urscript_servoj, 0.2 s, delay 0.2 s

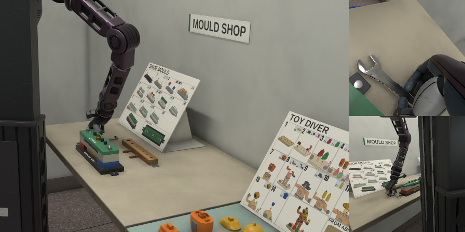R joints -44 52 -27 94 -47 -2 70, 101 -279 -2, -8 -6 -99, 81 58 -10, 6, tips 15 23 91, 15 48 91, 5 37 62, -9 34 55, -18 32 50. Torso joints 851. Base. Camera -1621 -584 594, 96 0 -27, 1 -100 4
servoj([-0.7723, 0.9117, -0.4772, 1.6357, -0.8229, -0.0363, 1.2227])
rq_move(236)
set_thumb([0.015, 0.023, 0.091])
set_index([0.015, 0.048, 0.091])
set_middle([0.005, 0.037, 0.062])
set_ring([-0.009, 0.034, 0.055])
set_little([-0.018, 0.032, 0.050])
set_torso([0.851])
set_base([0.000, 0.000, 0.0000])

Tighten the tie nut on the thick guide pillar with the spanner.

servoj([-0.7700, 0.9123, -0.4828, 1.6344, -0.8220, -0.0397, 1.2228])
rq_move(255)
set_thumb([0.015, 0.028, 0.089])
set_index([0.016, 0.044, 0.089])
set_middle([0.005, 0.037, 0.060])
set_ring([-0.009, 0.034, 0.053])
set_little([-0.018, 0.033, 0.048])
set_base([0.000, 0.000, 0.0003])
